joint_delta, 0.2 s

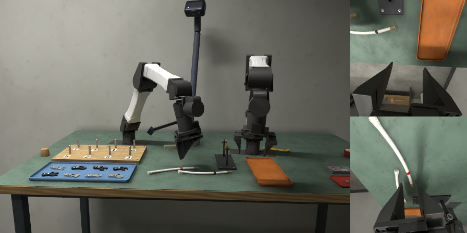R joints 51 35 71 65 80 -59, 342 34 60, -5 22 -97, -94 -34 -3, 31. L joints 0 24 77 78 87 1, 399 291 112, 1 -5 -100, -2 100 -5, 75. Camera 1329 269 406, -95 -25 -19, -25 97 0

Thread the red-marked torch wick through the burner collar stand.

R507512508482500497500
